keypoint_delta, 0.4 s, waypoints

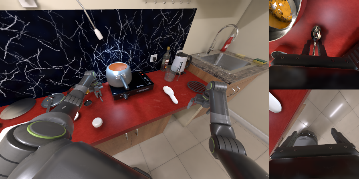R 445 533 365, 0 100 0, 92 0 -39, 110. L -328 603 565, 9 98 -15, 82 1 57, 23. Camera 1417, 0 68 73, 100 0 0

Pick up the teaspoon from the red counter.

R486497510487492495481508508 L503483501505499505499500499
